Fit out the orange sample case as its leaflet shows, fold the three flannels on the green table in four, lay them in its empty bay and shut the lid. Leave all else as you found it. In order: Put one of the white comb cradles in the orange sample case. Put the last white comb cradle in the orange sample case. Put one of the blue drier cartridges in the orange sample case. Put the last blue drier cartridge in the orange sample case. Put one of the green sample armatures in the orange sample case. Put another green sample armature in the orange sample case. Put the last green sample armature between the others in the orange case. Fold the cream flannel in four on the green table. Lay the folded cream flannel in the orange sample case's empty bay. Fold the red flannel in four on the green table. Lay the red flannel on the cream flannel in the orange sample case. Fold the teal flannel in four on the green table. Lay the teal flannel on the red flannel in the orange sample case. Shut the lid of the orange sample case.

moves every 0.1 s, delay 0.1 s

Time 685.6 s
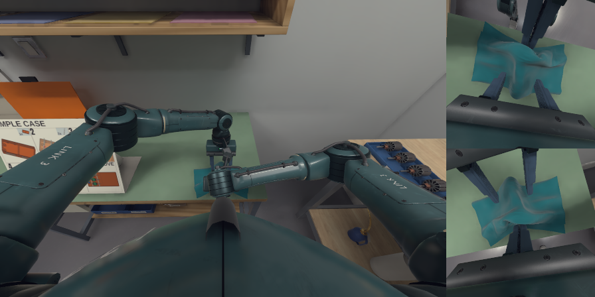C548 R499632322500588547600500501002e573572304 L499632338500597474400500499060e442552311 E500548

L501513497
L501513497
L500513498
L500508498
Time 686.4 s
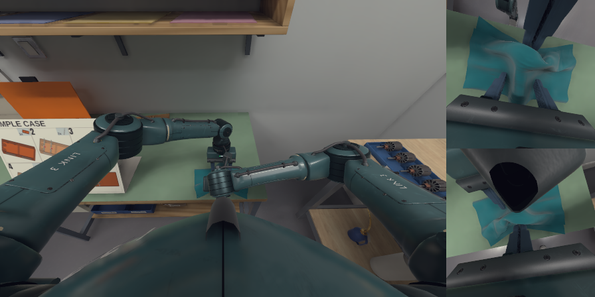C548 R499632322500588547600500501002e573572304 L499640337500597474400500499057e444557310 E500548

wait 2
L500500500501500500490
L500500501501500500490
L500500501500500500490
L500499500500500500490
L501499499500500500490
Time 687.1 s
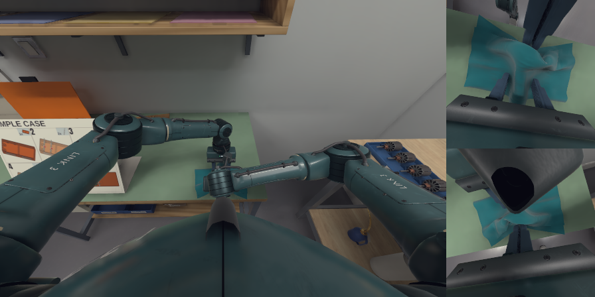C548 R499632322500588547600500501002e573572304 L499640337500597474400500499042e443557310 E500548

L500499500500500500490
L500500500500500499490
L500501500500500499490
L500501500500500500490
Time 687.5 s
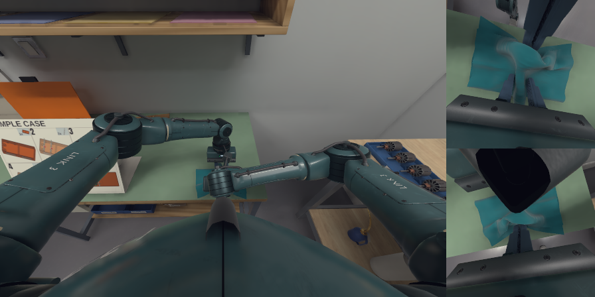C548 R499632322500588547600500501002e573572304 L499640337501597475400501499023e443557310 E500548

L500500500500500500497
hold
L500500500500500500497
hold
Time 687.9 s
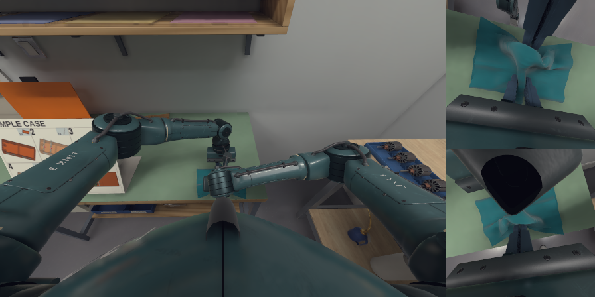C548 R499632322500588547600500501002e573572304 L499640337501597475400501499016e443557310 E500548

hold
hold
L500498497
L500496494
L500496493500500501503
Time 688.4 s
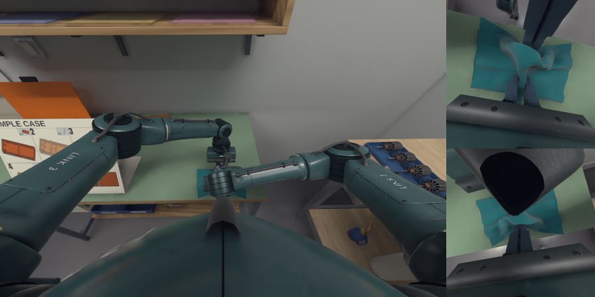C548 R499632322500588547600500501002e573572304 L499639336501597475400500499013e443557310 E500548

L499497494499500501500
L499498496
L500499499500500500497
hold
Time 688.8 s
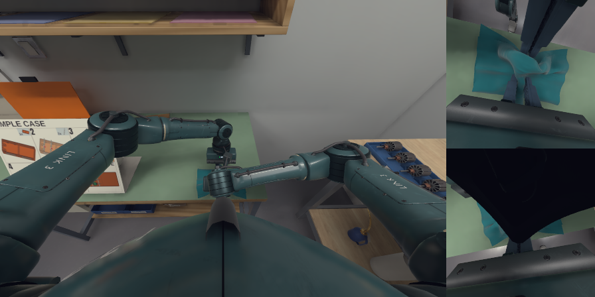C548 R499632322500588547600500501002e573572304 L499638334500597474400500499015e441556311 E500548

hold
L500500500
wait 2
L500500500500500500493
L500500500500500500493
L500500500500500500494
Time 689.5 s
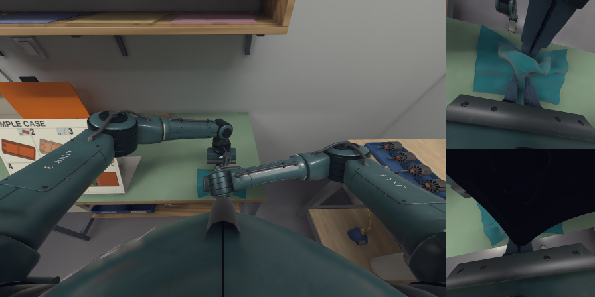C548 R499632322500588547600500501002e573572304 L499638334500597474400500500011e441556311 E500548

L500500500500500500495
L500500500500500500495
L500500500500500500495
hold
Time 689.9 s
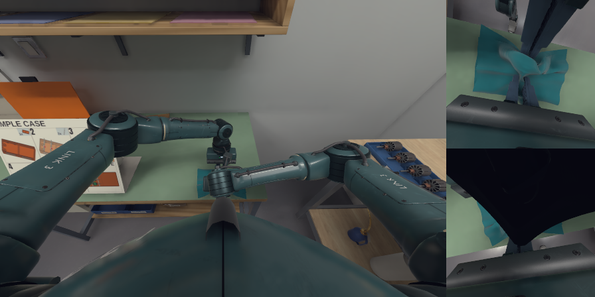C548 R499632322500588547600500501002e573572304 L499638334500597474400500500010e441556311 E500548

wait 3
L500501501500500499510
L500501503500500499507
L500501504
L500501503
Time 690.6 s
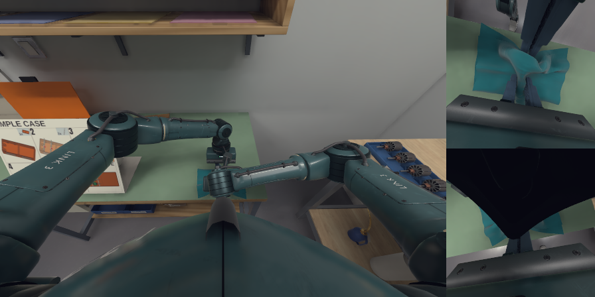C548 R499632322500588547600500501002e573572304 L499638335501597474400500499017e441556311 E500548

L500501503500500500497
L500500504500500500483
L500500503
L500500503
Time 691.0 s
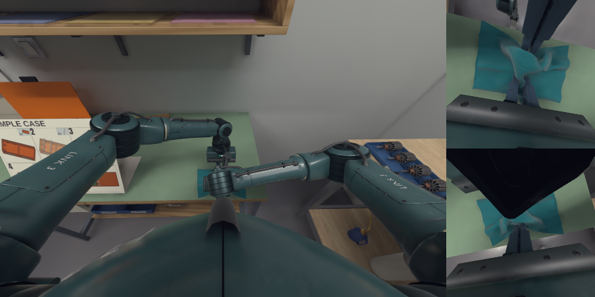C548 R499632322500588547600500501002e573572304 L499638336501597474400500500004e442556311 E500548

hold
hold
hold
R500495499501500500500 L500494501501500500500
R500490500502500500500 L500488501502500500500e496488503
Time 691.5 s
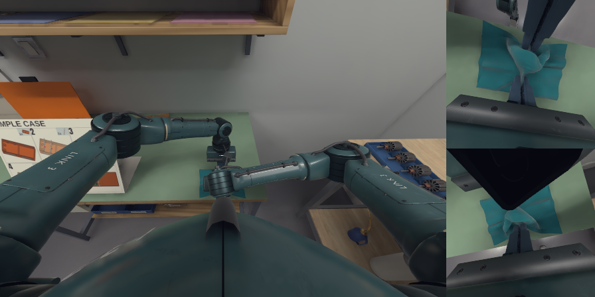C548 R499632322500588547600500501002e573572304 L499639337501597474400500500003e443557311 E500548

R500487500502500500500 L500485502503500500500
R500488500502500500500 L499486502503500500500
R500488500502500500500 L500486501503500500500
R500488500502500500500 L500485502503500500500
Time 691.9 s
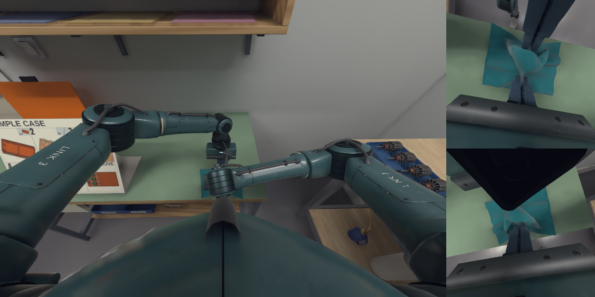C548 R499627322500587549600500501002e573570304 L499632337501598478400500500003e440551312 E500548

R500488500502500500500 L500485502503500500500
R500488500 L500486502503500500500
R500487501502500500500 L500485502503500500500
R500486501502500500500 L500484502503500500500
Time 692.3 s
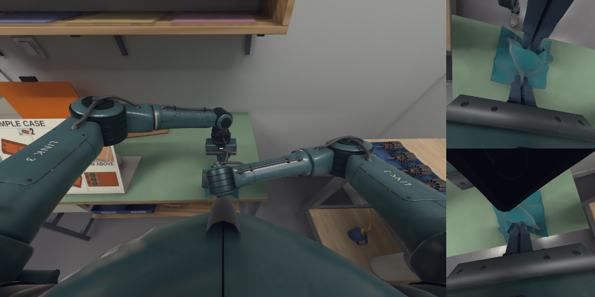C548 R499621322500586551600500501002e573568305 L499626338501598482400501500003e437547312 E500548

R500486501502500500500e499491504 L500484503
R500486501502500500500 L500484503502500500500
R500486501502500500500 L500484503503500500500
R500486501 L500484502e497485500
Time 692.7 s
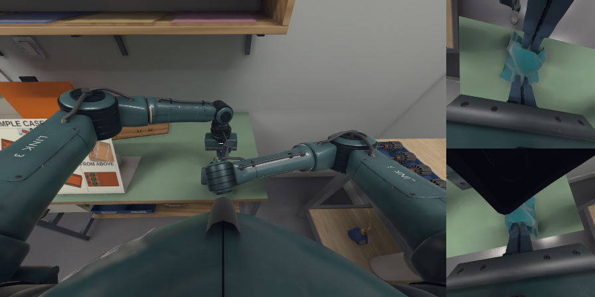C548 R499616323499584554600500501002e573565307 L499619339501599486400501500003e435542312 E500548

R500485502502500500500 L500484502502500501500e499485500
R500485502502500500500 L500484503502500501500
R500486501502500500500 L500484502503500500500
R500487501502500500500 L499485502
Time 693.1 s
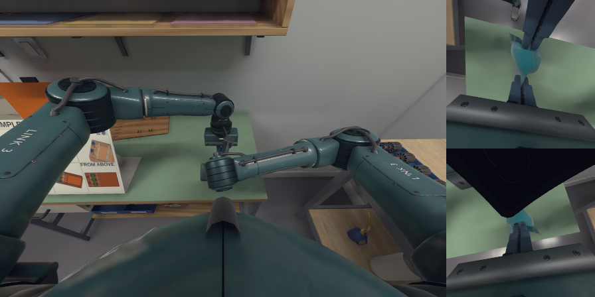C548 R499611323499583556600500501002e573563307 L499615339500599489400500500003e435539312 E500548

R500491501 L499490502
hold
hold
L501500500501500500500
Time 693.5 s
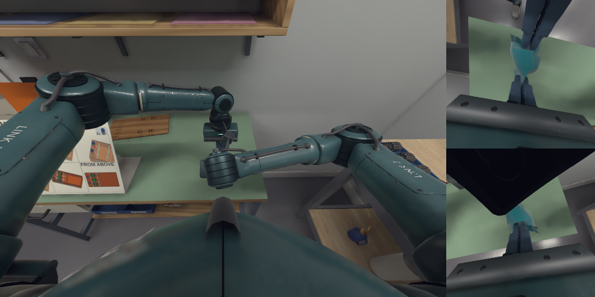C548 R499607324499582558600500501002e573562308 L499610340500600491400500500003e434537312 E500548

R500500499
hold
hold
hold
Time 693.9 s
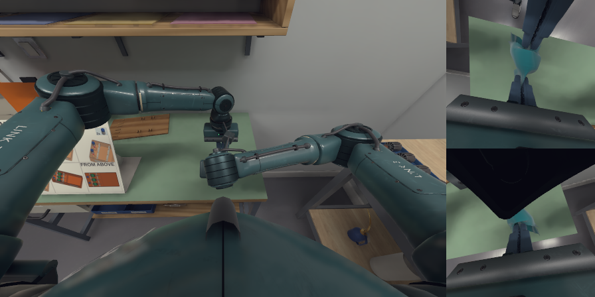C548 R499607324499582558600500501002e573562308 L499610340500600491400500500003e434536312 E500548

hold
hold
R500499499500500499514
R500498497500500499517
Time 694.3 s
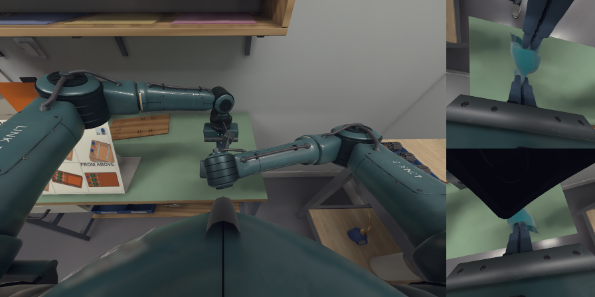C548 R499607324499582558600500501002e573562308 L499610340500600491400500500003e434536312 E500548

R500495493
R501492489500500500509
R501491486
R503491486
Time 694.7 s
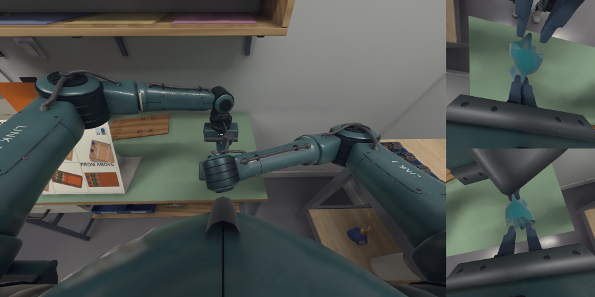C548 R500604319500582557600500501022e572562308 L499610340500600491400500500003e434536312 E500548

R509495488498495500500
R516498491496491500504
R520500492496489499500
R520500492496488499500e532491493 L500500500
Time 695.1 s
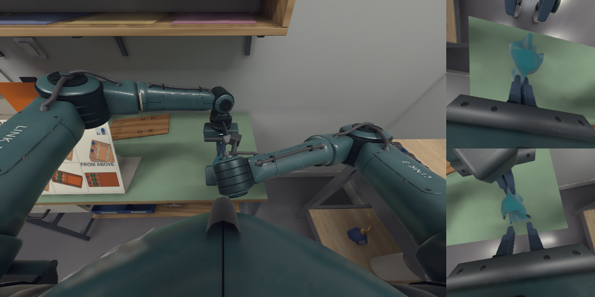C548 R505603315494584554599499511026e580560306 L499610340500600491400500500003e434537312 E500548

R519501491496488499500e535490492
R520500492496488499504
R520500492495488499500
R520501493495488499503
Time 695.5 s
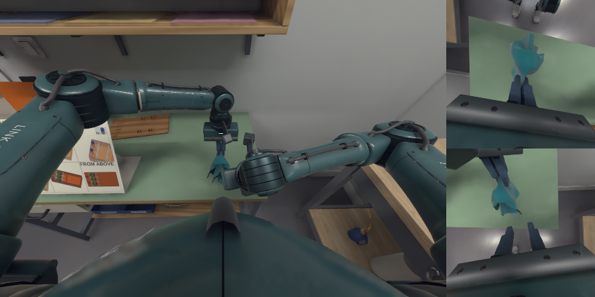C548 R512603312488587548596499527030e590557303 L499610340501600491400500500003e434536312 E500548

R520502498496486499500
R521504503497484499503
R521505506497484498500
R521505506497484498503
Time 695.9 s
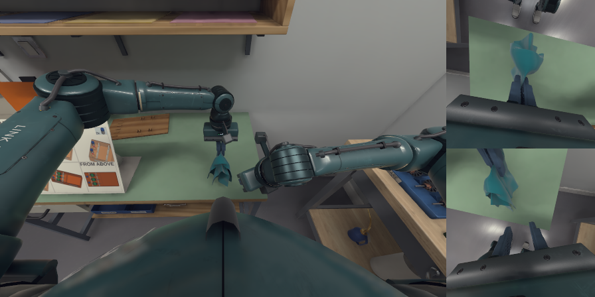C548 R522604312479590539587499549036e608552293 L499610340501600491400500500003e434536312 E500548

R520504506497483498500
R521504506497483498503
R521505506496483498500
R520504506497484498500e516489482
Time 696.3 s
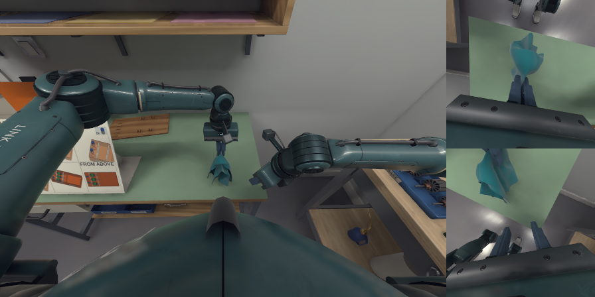C548 R530605314474592530575499566042e616549286 L499610340501600491400500500003e434536312 E500548

R512502504498490499500e507491491
hold
R500501500500499499500
hold
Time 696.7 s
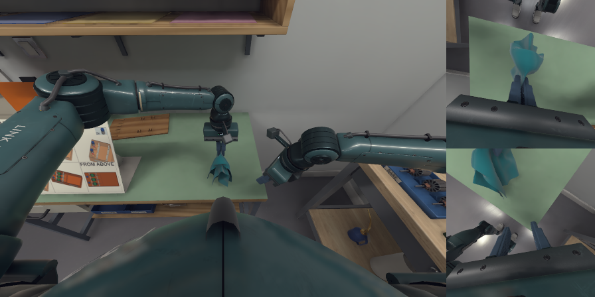C548 R534606315472593525567500574042e621546281 L499610340500600491400500500003e434536312 E500548

R502500499 L500500501
R509500498499496498500 L497498505502500499500
R518500497498493497500 L493495510504500498500
R523501497497491496500 L491493512505500497500
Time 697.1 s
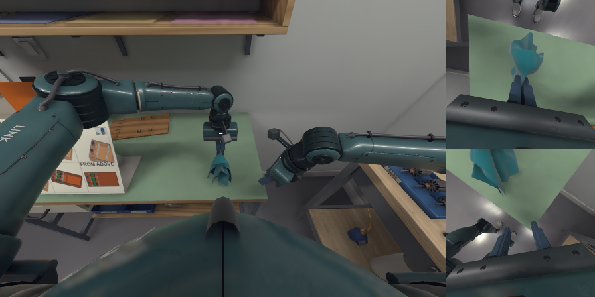C548 R536607315473594523564499577042e621545280 L498609341501600493400501500003e433536312 E500548

R524501496496490495500 L491494512504500497500
R524501496496490495500 L491494513504500497500
R524501497497491495500 L491494513505500497500
R524502497497491495500 L491494513505500497500
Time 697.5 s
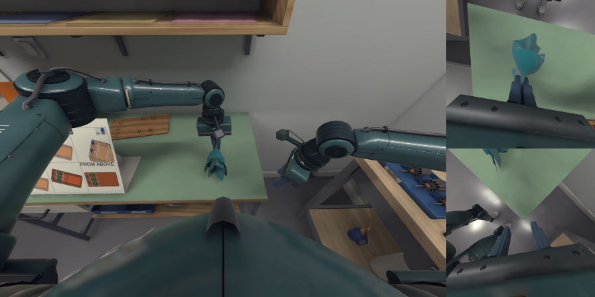C548 R548607313477596514551499586042e626543272 L494606347506600500400506500003e427535311 E500548

R524501497497490495500 L491494513505500498500e490493497
R524501497497490495500 L491494512505500498500
R524501497497491495500 L491494512505500497500
R524501496498492495500 L490495512505500497500
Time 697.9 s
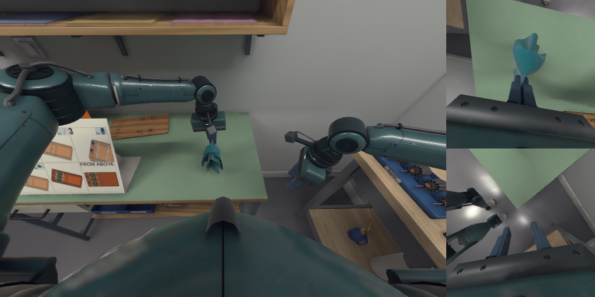C548 R558608312483598507539500592042e629542267 L490604352510599508400510501003e423533310 E500548

R524501496499493495500 L489496513504500497500
R523501495499493496500 L489497512504500498500
R522501495499493496500 L489498512504500498500
R522501495499493496500 L489498512504501498500
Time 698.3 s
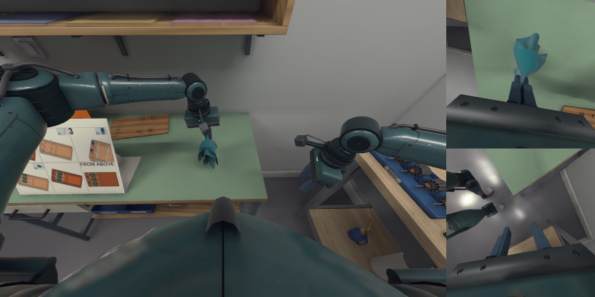C548 R568608310488599504529500596042e631541261 L486603357513598514401513501003e418533308 E500548

R523501495499493496500 L488497512504501498500
R523501495499494496500 L488497512504500497500
R523501496499494496500 L489497511504500497500
R522501496499493496500 L489498511504500498500
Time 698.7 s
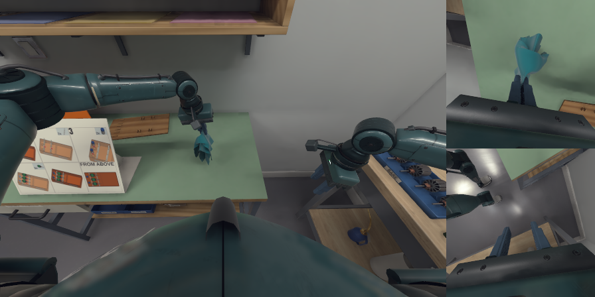C548 R576608308493600502521499598042e633541256 L481602362517597518401517503003e415533307 E500548

R523501495499493496500 L489497512504500498500
R523501495499493496500 L488497512504500498500
R521501496499494496500 L489497511504501497500
R514501497500496497500 L493499507
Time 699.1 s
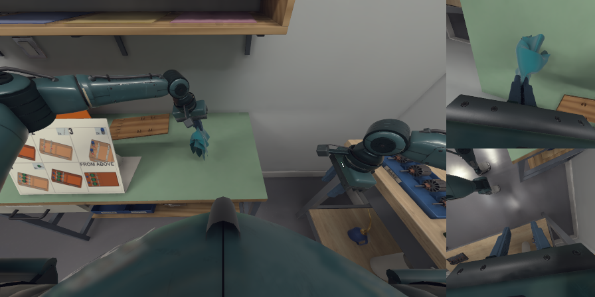C548 R586609306499600500510500600042e634540250 L476600367520595525402520505003e410534305 E500548

L498500503
hold
hold
hold
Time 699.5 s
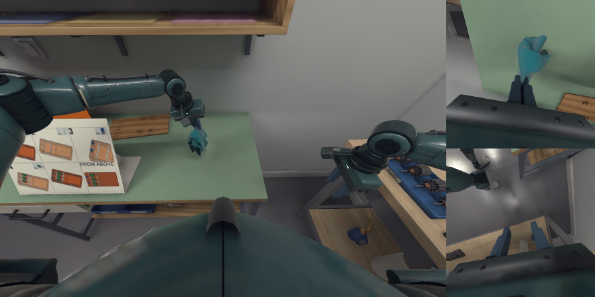C548 R588609305500600500508500600042e635540249 L476600368521595525402521505003e409535305 E500548

hold
hold
hold
hold
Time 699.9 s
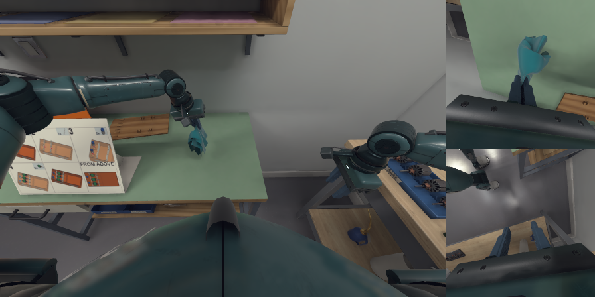C548 R588609305500600500508500600042e635540249 L476600368521595525402520505003e410535305 E500548

hold
hold
hold
hold
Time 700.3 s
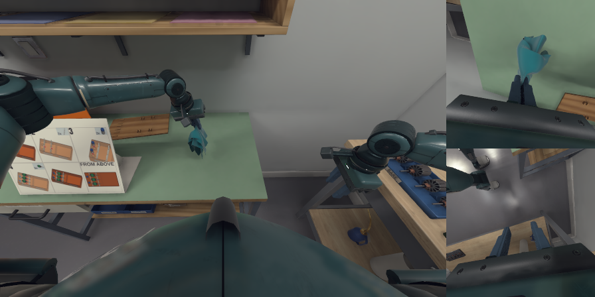C548 R588609305500600500508500600042e635540249 L476600368521595525402520505003e410535305 E500548

hold
hold
hold
hold
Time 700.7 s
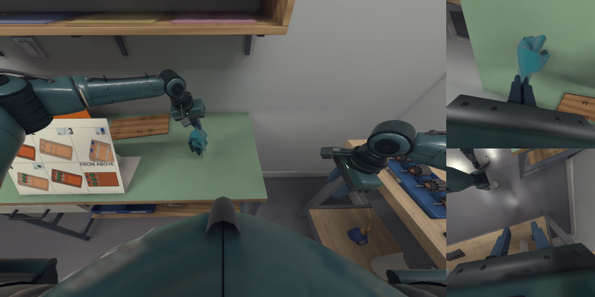C548 R588609306500600500508500600042e635540249 L476600368521595525402520505003e410535305 E500548

hold
hold
hold
hold
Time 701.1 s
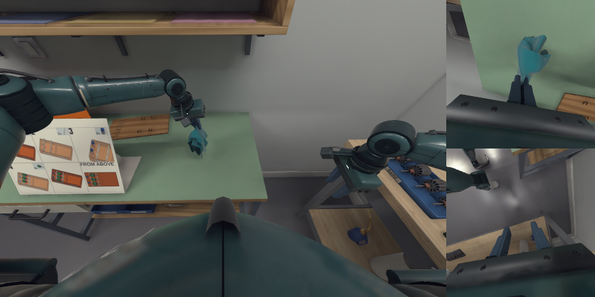C548 R588609306500600500508500600042e635540249 L476600368521595525402520505003e410535305 E500548

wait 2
B502501500
B509505500
B522511501
R499500502 B536518501
B547523502
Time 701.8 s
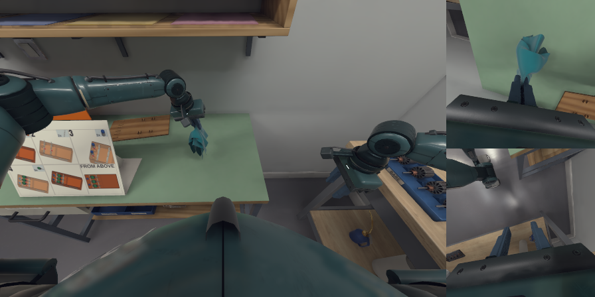C548 R588609306500600501508499600042e633540252 L476600368521594525402520505003e408535308 E500548

B550525502
B547523502
B538519501
B525512500
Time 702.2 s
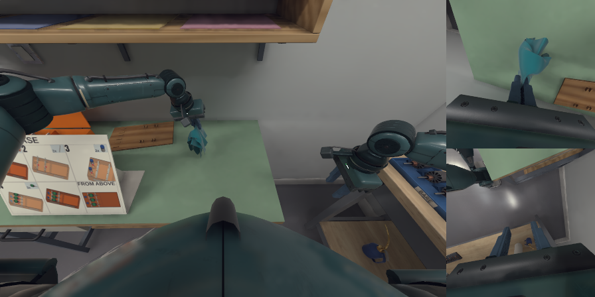C548 R588609305500600500508500600042e635540248 L476600368521595525402521505003e410535304 E500548

hold
B501501500
B498503500
B499507500
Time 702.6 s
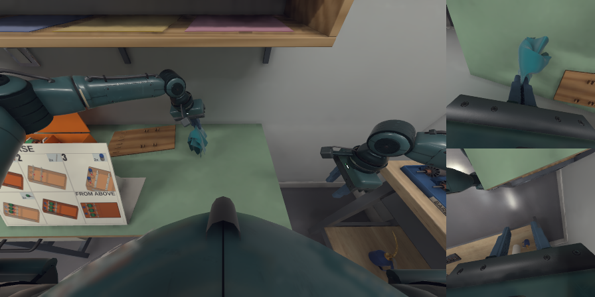C548 R588609306500600500508500600042e634540249 L476600368521595525402521505003e410535305 E500548

B500510500
B500513500
B500515500
B500518500
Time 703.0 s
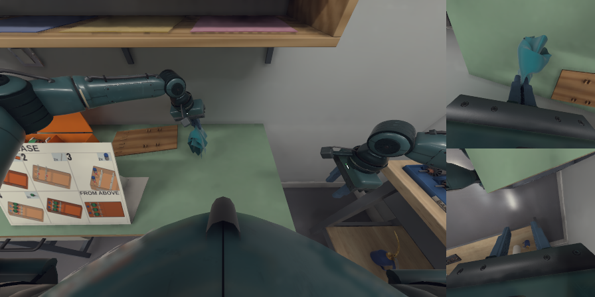C548 R588609306500600500508500600042e635540249 L476600368521595525402520505003e409535305 E500548

L499500500 B501520500
B501523500
B500525500
B500527500
